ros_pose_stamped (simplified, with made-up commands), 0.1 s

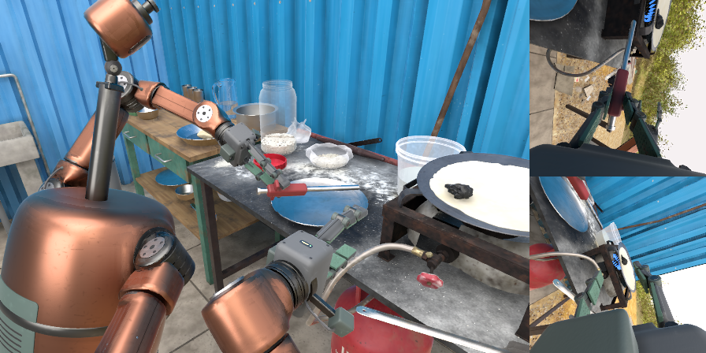R 246 -629 1052, 98 -11 -14, 13 -12 98, 69. L 402 -393 1015, -12 -87 -48, -24 -45 86, 25. Camera -231 -783 1403, 74 51 -44, 55 -84 -4
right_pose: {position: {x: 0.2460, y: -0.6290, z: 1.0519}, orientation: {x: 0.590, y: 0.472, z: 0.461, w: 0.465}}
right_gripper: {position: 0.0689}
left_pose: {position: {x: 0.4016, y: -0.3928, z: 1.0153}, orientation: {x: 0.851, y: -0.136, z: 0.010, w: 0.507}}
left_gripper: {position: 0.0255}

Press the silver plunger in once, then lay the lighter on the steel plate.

right_pose: {position: {x: 0.2462, y: -0.6292, z: 1.0517}, orientation: {x: 0.591, y: 0.472, z: 0.460, w: 0.466}}
left_pose: {position: {x: 0.4532, y: -0.3691, z: 0.9879}, orientation: {x: 0.884, y: -0.189, z: 0.070, w: 0.421}}
left_gripper: {position: 0.0006}
